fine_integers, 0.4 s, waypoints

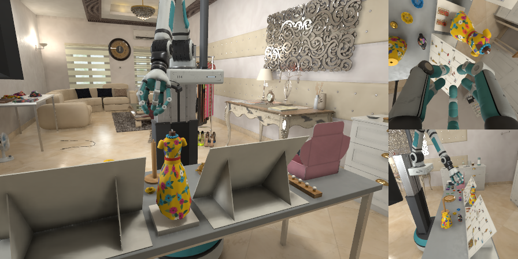R 523 -273 369, 46 -28 -84, 63 -57 53, 35, tips 0 -25 146, 24 -8 147, 15 20 146, -15 21 146, -24 -8 147. Base. Camera 1306 -432 493, -90 37 -24, 38 93 1
52266,-27289,36911,23961,11042,4320,3485,0,-2533,14631,2412,-768,14671,1501,2043,14632,-1513,2064,14647,-2366,-777,14651,0,0,0

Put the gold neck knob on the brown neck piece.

46908,-28675,34087,20694,13922,3057,3449,0,-2547,14635,2449,-771,14684,1523,2070,14646,-1538,2089,14661,-2379,-750,14642,11,19,1
